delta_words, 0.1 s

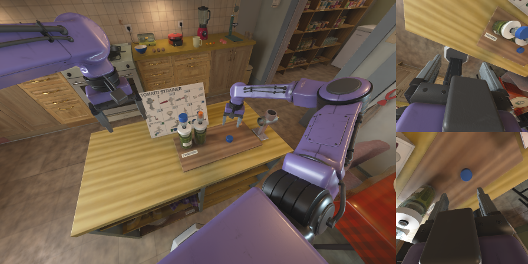R 190 547 536, 0 100 0, 98 0 -21, 70. L -224 293 300, 0 100 0, 84 0 54, 94. Base. Camera 718, 0 76 65, 100 0 0

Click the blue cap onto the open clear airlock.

R right 17 down 65 tipaway 0 L left 1 B500500500
